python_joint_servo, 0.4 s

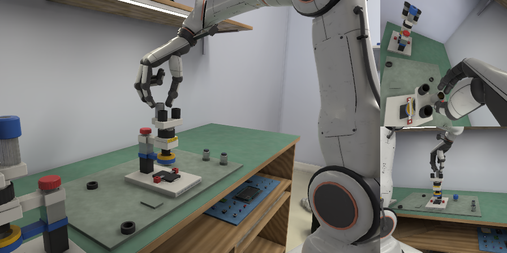R joints 7 8 84 9 95 -114, 593 75 266, 6 1 -100, 30 95 3, 30, tips 21 41 177, 33 92 178, 9 92 178, -14 57 92, -30 57 83. Torso joints 328. Base. Camera -117 462 359, 80 -56 -21, -57 -82 1
arm.servo_j([0.125, 0.148, 1.466, 0.165, 1.661, -1.990])
arm.gripper.move(0.030)
arm.move_thumb(0.021, 0.041, 0.177)
arm.move_index(0.033, 0.092, 0.178)
arm.move_middle(0.009, 0.092, 0.178)
arm.move_ring(-0.014, 0.057, 0.092)
arm.move_little(-0.030, 0.057, 0.083)
torso.move(0.328)
base.move(0.000, 0.000, 0.000)

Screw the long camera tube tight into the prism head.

arm.servo_j([0.083, 0.413, 1.104, -0.202, 2.289, -2.717])
arm.gripper.move(0.019)
arm.move_thumb(0.021, 0.046, 0.177)
arm.move_index(0.033, 0.088, 0.178)
arm.move_middle(0.009, 0.088, 0.178)
arm.move_ring(-0.014, 0.057, 0.093)
arm.move_little(-0.030, 0.055, 0.085)
